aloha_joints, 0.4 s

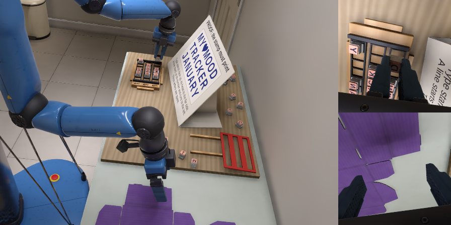R joints 33 -2 111 3 -94 -10, 417 -419 126, 24 -10 -97, 37 93 0, 94. L joints 4 35 53 -3 -95 -113, 604 262 88, -13 5 -99, 93 -33 -14, 17. Torso joints 772. Base. Camera 198 -880 839, 30 68 -67, 95 -30 12
[0.065, 0.609, 0.922, -0.055, -1.657, -1.979, 0.18, 0.570, -0.036, 1.944, 0.049, -1.649, -0.178, 1.00, 0.772, 0.000, 0.000, 0.000]

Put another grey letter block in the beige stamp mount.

[0.067, 0.601, 0.870, -0.048, -1.580, -1.977, 0.00, 0.570, -0.036, 1.944, 0.049, -1.649, -0.179, 1.00, 0.772, 0.000, 0.000, 0.000]
